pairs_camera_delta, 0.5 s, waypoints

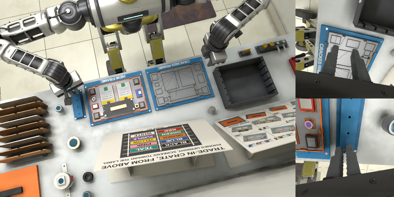R -307 -27 1012, 2 29 96, -86 49 -13, 8. L 244 -153 959, 2 29 96, 24 93 -28, 25. Base. Camera 989, -2 -29 -96

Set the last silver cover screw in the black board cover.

R: position x=+65 y=+24 z=-16 rotation rx=+0.1 ry=-0.1 rz=+0.0 grip=-2 | L: position x=+0 y=+0 z=+0 rotation rx=+0.1 ry=+0.1 rz=+0.0 | base forward=+0 left=+0 turn_left=+0.0
